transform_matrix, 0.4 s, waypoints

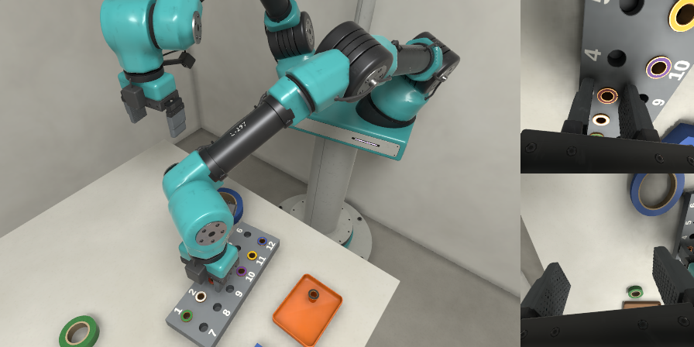R 637 -234 244, 0 0 -100, 0 100 0, 94. L 788 -19 40, 0 0 -100, 3 100 0, 31. Camera 1031 216 632, -64 -34 -69, -47 88 0
right matrix: -1.000 0.000 0.000 0.637 0.000 1.000 0.000 -0.234 0.000 0.000 -1.000 0.244; gripper: 0.094
left matrix: -1.000 0.028 -0.004 0.788 0.028 1.000 -0.005 -0.019 0.004 -0.005 -1.000 0.040; gripper: 0.031

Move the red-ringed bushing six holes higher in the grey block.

left matrix: -1.000 0.030 0.006 0.788 0.030 1.000 -0.001 -0.019 -0.006 -0.001 -1.000 0.041; gripper: 0.000
